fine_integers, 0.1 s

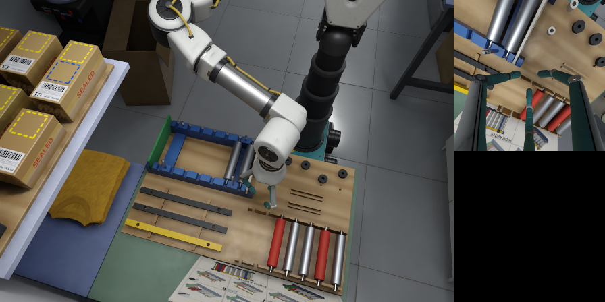R 549 -123 870, 1 -1 -100, 2 100 -1, 44, tips 0 -28 199, 25 14 200, -25 14 200. Base. Camera 921 -117 1765, -47 -14 -87, -26 96 -2
54908,-12302,86980,309,31329,-135,4380,0,-2837,19929,2470,1391,19954,-2450,1392,19962,0,0,0

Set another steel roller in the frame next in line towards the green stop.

60057,-6767,85888,315,31257,-102,4389,0,-2795,19922,2527,1461,19973,-2498,1414,19960,7,-8,2
